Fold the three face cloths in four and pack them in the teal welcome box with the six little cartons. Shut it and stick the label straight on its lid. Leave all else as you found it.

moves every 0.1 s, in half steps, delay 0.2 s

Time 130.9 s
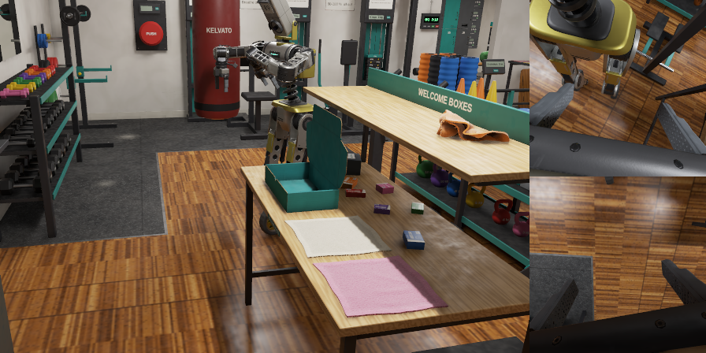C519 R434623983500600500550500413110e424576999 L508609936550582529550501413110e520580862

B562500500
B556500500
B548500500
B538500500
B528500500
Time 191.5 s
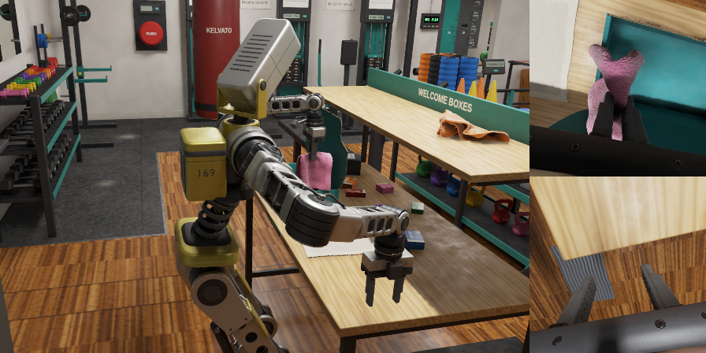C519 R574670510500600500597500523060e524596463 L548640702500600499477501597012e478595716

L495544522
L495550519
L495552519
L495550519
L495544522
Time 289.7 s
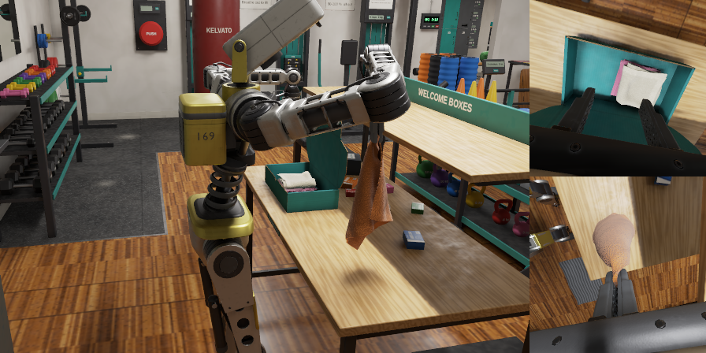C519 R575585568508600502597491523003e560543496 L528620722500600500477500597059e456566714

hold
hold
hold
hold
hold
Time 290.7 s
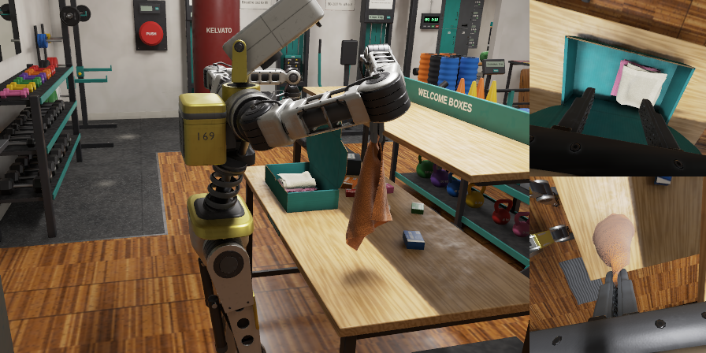C519 R575585568508600502597491523003e560543496 L528620722500600500477500597059e456566714

hold
hold
R500498500500508500500
R500498502502518500500
R500500502502526500500
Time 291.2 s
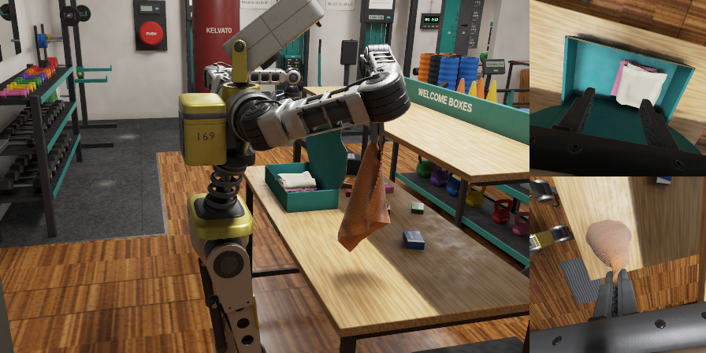C519 R575585568508600502597491522003e560543496 L528620722500600500477500597059e456566714

R500500502502532500500e496490500
R500500502502536502500
R500500502504536502500
R500500502504536500500
R500500500504536500500
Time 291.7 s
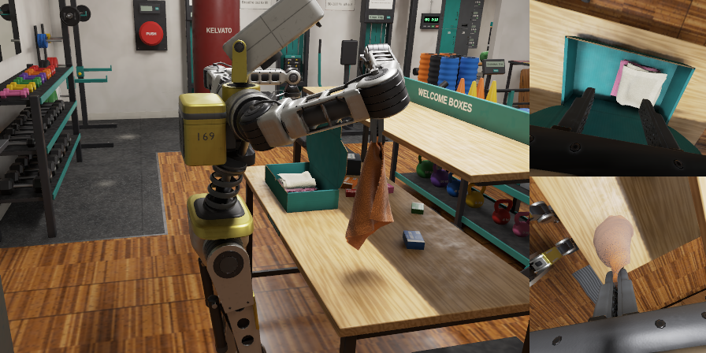C519 R576585568508600502599492492003e560541497 L528620722500600500477500597059e456566714

R500500502502534500500
R500500502502534500500
R502498502504536500500
R500500500504536502500
R500500500504534502500e496490500
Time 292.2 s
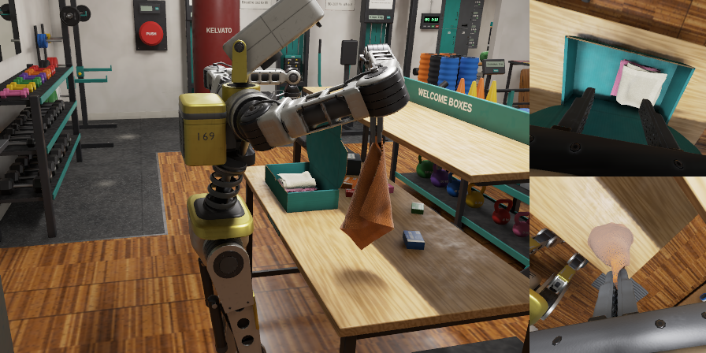C519 R576585569509600502593492463003e559541497 L528620722500600500477500597059e456566714

R500500502502534500500
R500500502502536500500
R500500502504536500500
R502498502504534500500
R502500502502534500500
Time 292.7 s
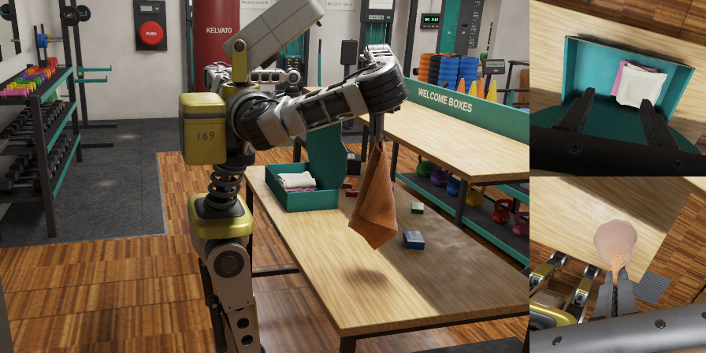C519 R576585569508600502576495435003e559539497 L528620722500600500477500597059e456566714

R500500502502536500500
R500500502504536502500
R500500502504534502500
R500500500504534500500
R500498502502536500500e494488502
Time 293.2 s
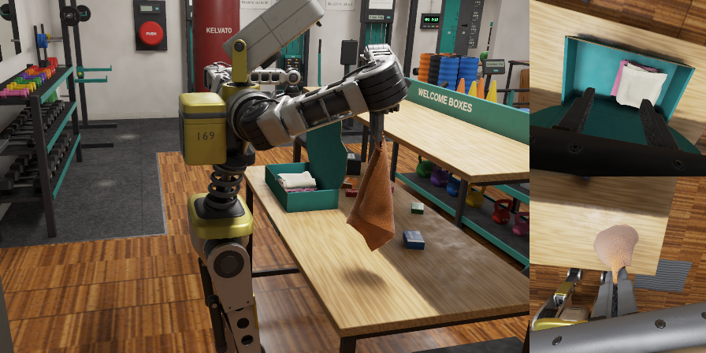C519 R576585569508600502551497414003e558538498 L528620722500600500477500597059e456566714

R500498502502536500500
R500500502502534500500
R500500502504534500500
R502500502504536502500
R500500502504536502500
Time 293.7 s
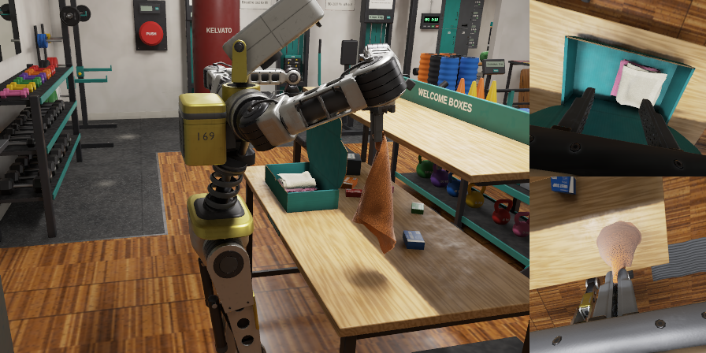C519 R576585570509600501522500402003e558536498 L528620722500600500477500597059e456566714

R500500502502534500500
R500500500502534500500
R500500500504536500500
R500500502504534500500
R500500502502526500500e496488504
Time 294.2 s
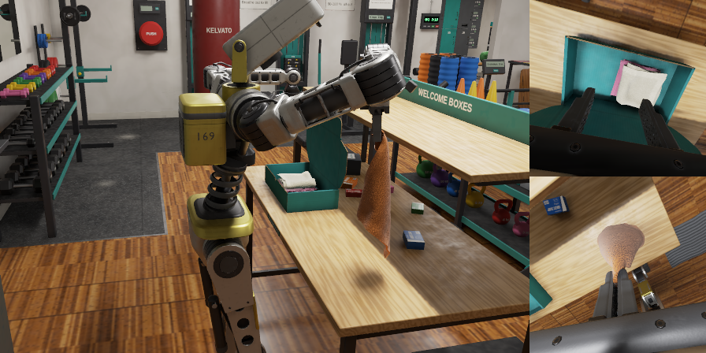C519 R576585570509600502489503401003e557535499 L528620722500600500477500597059e456566714

R502500502500518500500
R500498500500510500500
hold
hold
R500500500
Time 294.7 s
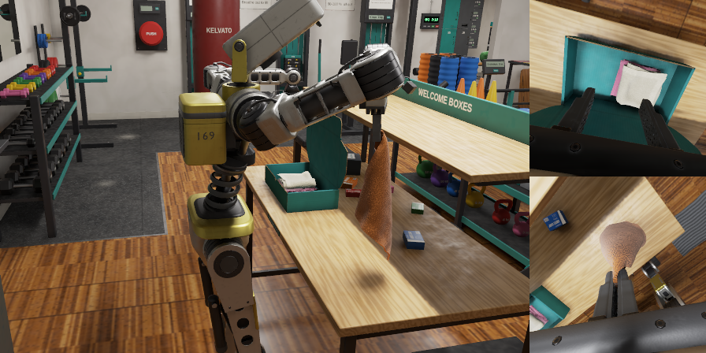C519 R576585570509600501471504404003e556533499 L528620722500600500477500597059e456566714

hold
hold
hold
hold
hold
